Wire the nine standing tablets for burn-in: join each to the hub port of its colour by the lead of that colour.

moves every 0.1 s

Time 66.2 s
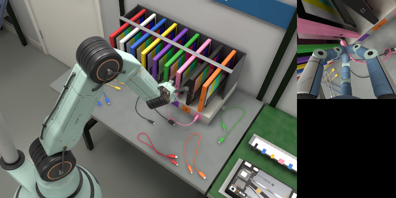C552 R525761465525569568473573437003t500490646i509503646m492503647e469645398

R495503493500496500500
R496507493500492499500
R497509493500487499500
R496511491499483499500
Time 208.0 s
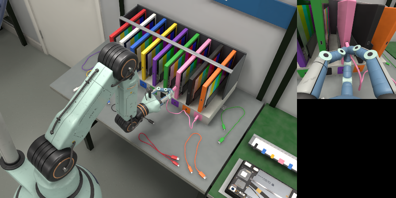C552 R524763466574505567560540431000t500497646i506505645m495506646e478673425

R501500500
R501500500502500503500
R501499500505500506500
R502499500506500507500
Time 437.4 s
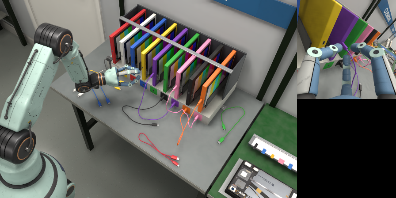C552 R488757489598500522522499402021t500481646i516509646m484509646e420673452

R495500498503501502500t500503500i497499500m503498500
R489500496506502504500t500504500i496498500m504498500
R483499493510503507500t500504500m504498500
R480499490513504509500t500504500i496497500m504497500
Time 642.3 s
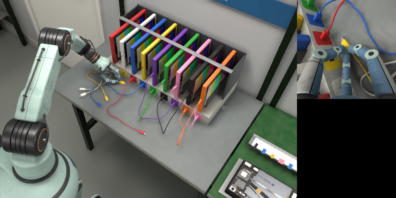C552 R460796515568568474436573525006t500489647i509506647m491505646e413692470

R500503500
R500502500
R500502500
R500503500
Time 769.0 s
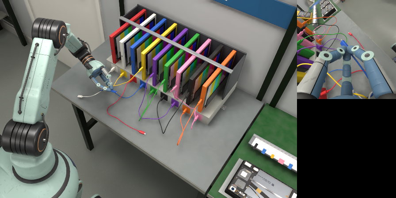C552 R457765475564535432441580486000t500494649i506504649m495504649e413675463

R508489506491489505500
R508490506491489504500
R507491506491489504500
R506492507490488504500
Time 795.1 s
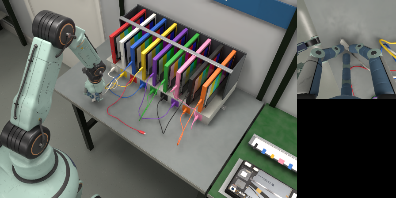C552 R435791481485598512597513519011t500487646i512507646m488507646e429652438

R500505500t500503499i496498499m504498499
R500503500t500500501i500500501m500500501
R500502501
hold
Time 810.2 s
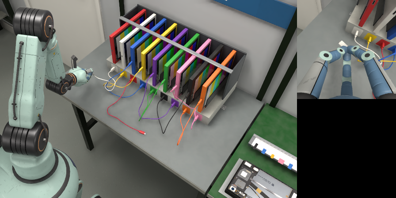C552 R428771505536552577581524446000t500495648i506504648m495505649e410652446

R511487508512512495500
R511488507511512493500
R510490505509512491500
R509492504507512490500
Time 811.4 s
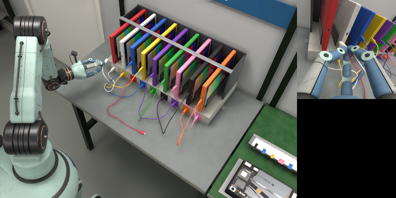C552 R444761510587507549548513413000t500495648i506504648m495505649e398672463

R516502505498515491500
R516502504497515492500
R516502504496514493500
R515502504495512494500
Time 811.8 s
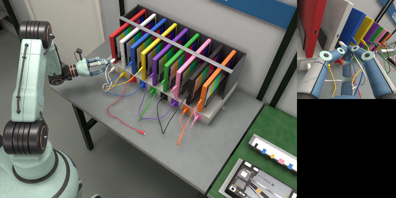C552 R451762511596497528528505404000t500495648i506504648m495505649e399681467

R512502504495509496500
R509502505498505498500
R507502505
R504502504500500500500
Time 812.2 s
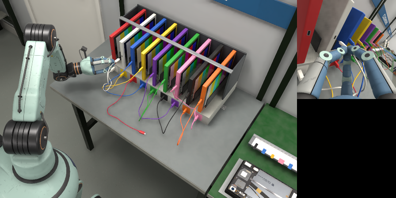C552 R456763513598494520520500402000t500495648i506504648m495505649e401686469

R502502503
hold
hold
hold
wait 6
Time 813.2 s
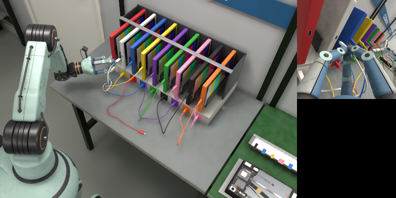C552 R456763514598494520520500402000t500495648i506504648m495505649e402686470

hold
hold
hold
hold
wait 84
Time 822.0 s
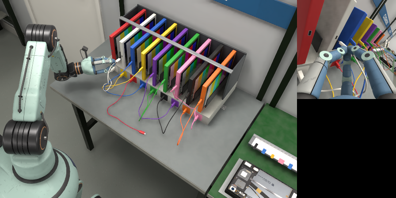C552 R456763514598494520520500402000t500495648i506504648m495505649e402686470

hold
hold
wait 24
R500499501503500504500
R500498501507500509500
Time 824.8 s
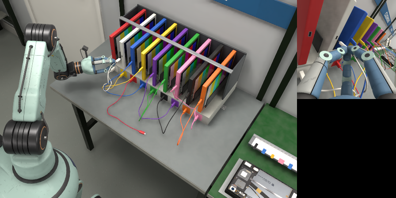C552 R456763514598498520520504402000t500495648i506504648m495505649e401685469

R500497500509501511500
R501497500509501510500
R501498500508500510500
R501498500508500511500
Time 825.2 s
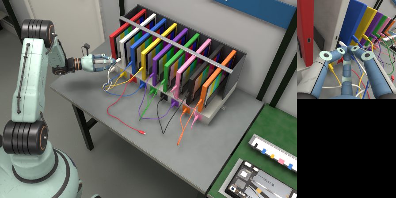C552 R457762514598510520517519403000t500495648i506504648m495505649e402678466

R500497500509501511500
R500498500509501510500
R501498500508500510500
R501497500508500511500
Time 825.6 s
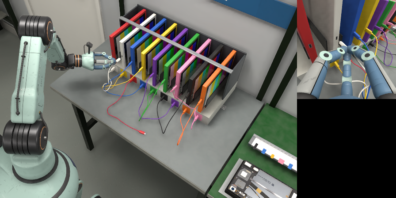C552 R457762514595523521512534407000t500495648i506504648m495505649e403671462

R501497499508500511500
R501498499509501511500
R501498499509501510500
R502498500508500510500
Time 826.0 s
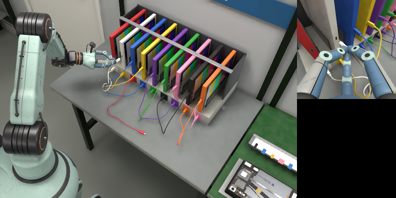C552 R457761514591535524505548412000t500495648i506504648m495505649e405664457

R502498500508500511500
R501498499508500511500
R501497499509501510500
R502498499509501510500
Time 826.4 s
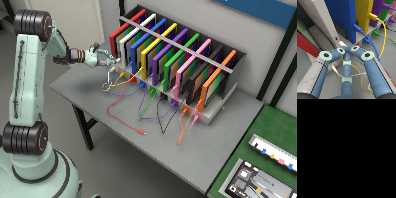C552 R457761513584545528496559419000t500495648i506504648m495505649e407658452

R502498500508500510500
R501498500508500511500
R502498499508500511500
R502498498509500510500
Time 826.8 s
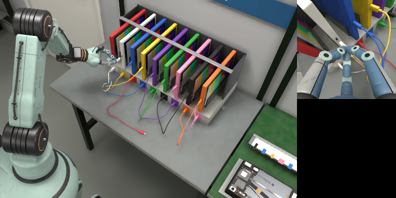C552 R458760513577554534486567427000t500495648i506504648m495505649e410653447

R502499499509500510500
R502499499508501511500
R502499499508500511500
R502499499508500510500
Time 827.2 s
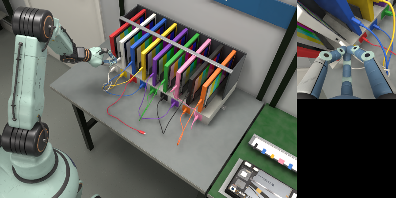C552 R458760513568561541474572436000t500495648i506504648m495505649e412649441

R501499499505500506500
hold
hold
hold
hold
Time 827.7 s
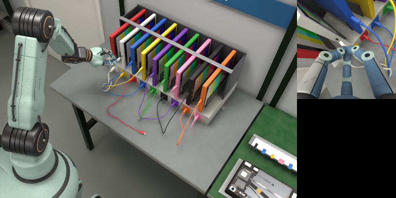C552 R458760513566562543472573438000t500495648i506504648m495505649e413648440

hold
hold
hold
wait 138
R500500501497498497500
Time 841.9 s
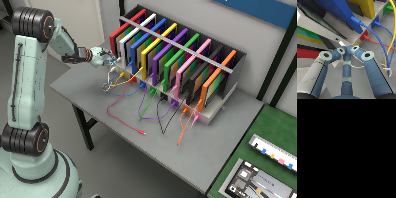C552 R458760513566562543472573437000t500495648i506504648m495505649e413648440

R501501503494495494500
R501501504495496495500
R502500504
R502500503
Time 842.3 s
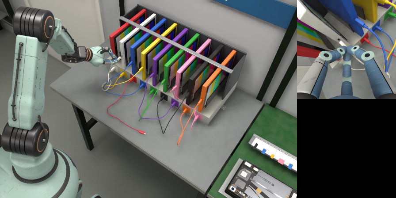C552 R459760514567560542479571432000t500495648i506504648m495505649e413649441

R502500502
R502500501
R501500501
R501500502
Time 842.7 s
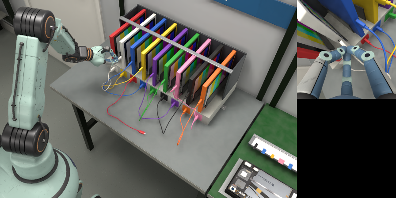C552 R460760515567561542479571432000t500495648i506504648m495505649e414649441

R501500502
R501501502
R501503502
R502502503
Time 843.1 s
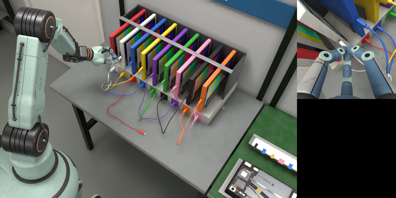C552 R460761516567561542479571432000t500495648i506505649m495505649e414650442

hold
R503500503499499499500
R504500504498498498500
R504500505497498498500
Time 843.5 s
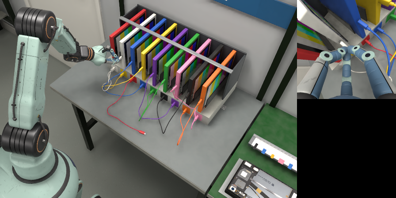C552 R461761516568561542481569430000t500497647i507506649m496504648e414650442

R503500505497498498500t500508495i487491492m511493493
R503500505498498498500t500507496i488491493m511493494
R504500506498498498500
R504501506t500508496m511492493
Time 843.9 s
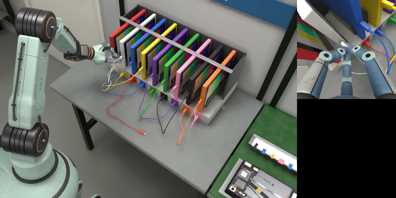C552 R461760517568561541484567427000t500496647i506507649m494505649e414651443

R504501506500499499500
hold
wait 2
Rt500506498i492491495m509492495
Rt500505497m509493495
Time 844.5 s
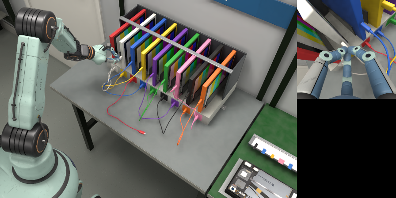C552 R461760517568560541485567427000t500496648i506508649m494506649e414651443

hold
Ri493491495m509493495
Rt500505497m508493495
R503502504
R501502501m508494495
R500501499t500504497
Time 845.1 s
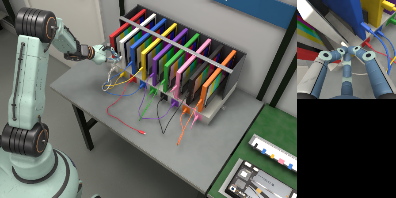C552 R461760517568560541485567427000t500496647i506507649m494506649e414651443

R498501498
R497501497
R497500497
R498500498t500501498i496496497m504498497
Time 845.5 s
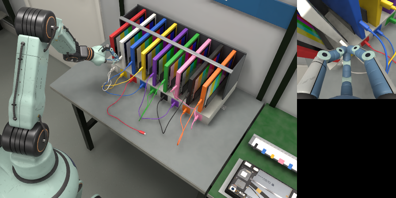C552 R460761516568560542485567427000t500494647i507505648m494504649e414650443

hold
Rt500502497i495496496m505498496
Rt500504498i494496496m506498496
Rt500504498
Rt500503499i495497497m505499498
R500499500t500497499i501500498m499502498
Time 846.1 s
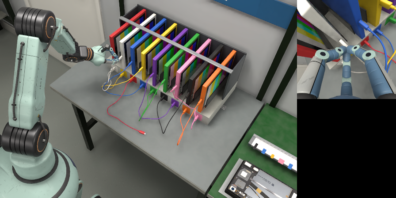C552 R460761516568560542485567427000t500493646i507504647m493504648e414650443

Rt500489500i508504499m492506500
Rt500487500i511505499m489507500
Rm491505501
Rt500496500i505503500
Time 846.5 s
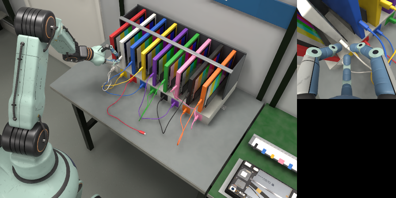C552 R460760516568560542485567427022t500480646i516508646m484510647e414650443

R499499500
R498496500t500501500
R496491500m500499499
R493484499
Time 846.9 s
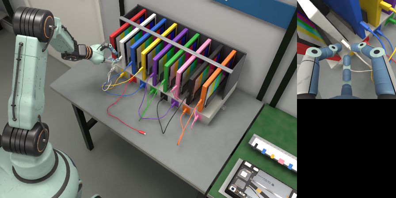C552 R459758516568560542485567428022t500481646i517509646m483510647e413649441

R489476497
R486468496t500501501i499500501m501499500
R488471496
R494485498t500501500i499500500
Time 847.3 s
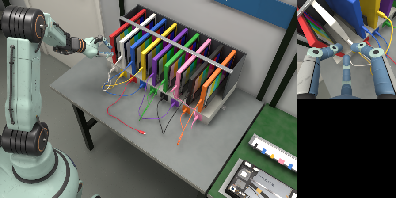C552 R454746514568560542486567428021t500482647i516509647m484509647e410642433

hold
hold
hold
B496500500
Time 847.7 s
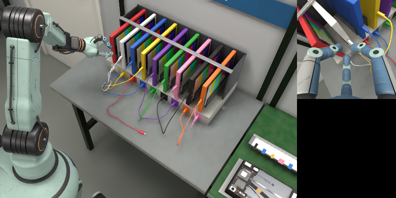C552 R454746515568560542485567427020t500482646i516509646m484509647e409642432

B484500500
B469500500
B460500500
B461499500
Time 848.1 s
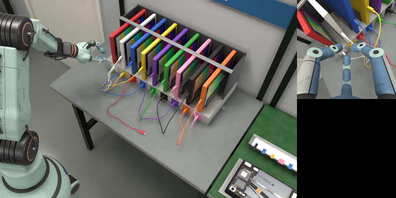C552 R445746503568560542485567428020t500482646i516509646m484509647e403642424

B472499500
hold
hold
hold
